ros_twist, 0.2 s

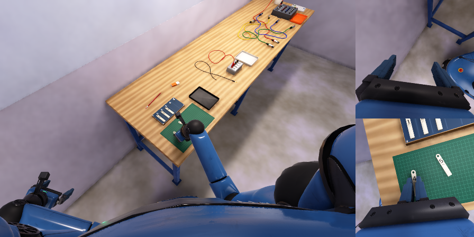R 486 -89 33, 38 26 -89, 55 -84 0, 11. L 308 472 74, 48 7 -88, -44 -84 -31, 94. Base. Head -11 57. Camera 98 -13 806, 53 -10 -84, -19 -98 0

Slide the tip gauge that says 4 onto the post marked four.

right_twist: {linear: {x: 0.134, y: -0.010, z: 0.080}, angular: {x: 0.00, y: 0.00, z: 0.04}}
right_gripper: {position: 0.000}
left_twist: {linear: {x: 0.000, y: 0.000, z: 0.000}, angular: {x: 0.00, y: 0.00, z: 0.00}}
left_gripper: {position: 0.094}
cmd_vel: {linear: {x: 0.000, y: 0.000}, angular: {z: 0.00}}
head: {pan: 0.00, tilt: 0.00}
